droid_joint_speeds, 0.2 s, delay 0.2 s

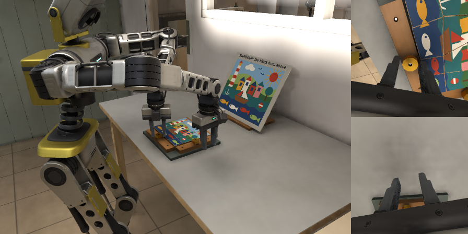R joints 99 20 -118 81 -77 67 105, 499 -99 87, 0 -1 -100, -75 -66 0, 35. L joints 94 21 -117 121 79 -66 -165, 300 50 49, 0 0 -100, 100 5 0, 35. Torso joints 435. Base. Camera 468 -977 601, -8 90 -42, 100 7 -5

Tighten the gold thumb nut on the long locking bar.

[-0.06, -0.02, -0.02, -0.03, -0.03, -0.05, 0.00, 0.68, -0.20, 0.04, 0.09, -0.04, -0.15, -0.11, 1.91, 0.68, 0.031, 0.000, 0.000, 0.00]
